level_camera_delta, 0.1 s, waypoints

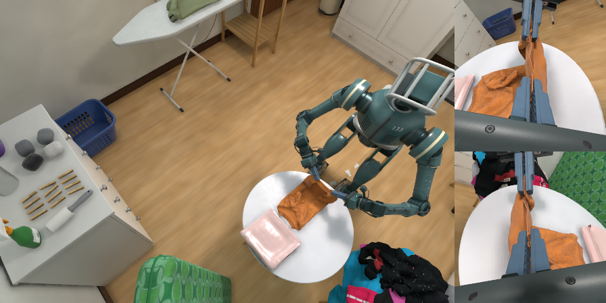R 508 1289 535, 40 42 -82, -57 -58 -57, 4. L 584 1291 450, -72 46 53, 69 54 48, 4. Base. Camera 2134, 2 88 47, 100 -2 0

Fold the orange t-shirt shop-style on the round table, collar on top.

R473490485510510487496 L484490486511489488496 B500500500
